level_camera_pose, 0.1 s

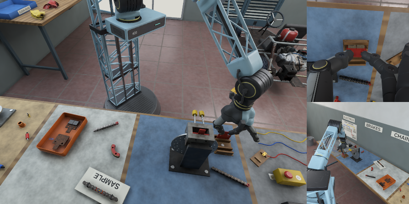R 352 593 375, 8 100 -1, 99 -8 -13, 15, tips 0 -22 176, 30 109 169, 0 16 178, -30 112 167. Camera 676, 3 74 68, 100 -3 0
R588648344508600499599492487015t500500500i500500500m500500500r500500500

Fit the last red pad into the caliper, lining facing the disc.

R588647344508600499599492487000t500515494i500499500m500477490r500492505
